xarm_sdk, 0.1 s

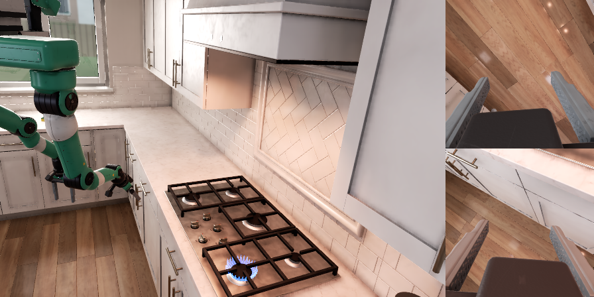R 445 -229 1034, 64 -6 -77, -44 -85 -30, 80. L 383 107 982, 0 0 -100, 0 -100 0, 80. Base. Camera -891 -864 1842, 93 13 -35, 17 -98 7
right.set_servo_cartesian([444.5, -229.5, 1034.3, -158.5, -34.5, -40.1])
right.set_gripper_position(850)
left.set_servo_cartesian([382.8, 106.8, 981.9, 179.9, 0.0, 0.0])
left.set_gripper_position(850)
base.move(0.0, 0.0, 0.0)

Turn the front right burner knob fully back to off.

right.set_servo_cartesian([444.3, -229.3, 1034.5, -158.4, -34.5, -40.1])
left.set_servo_cartesian([382.6, 106.9, 982.0, 180.0, 0.0, 0.0])
base.move(6.7, -9.2, 3.6)
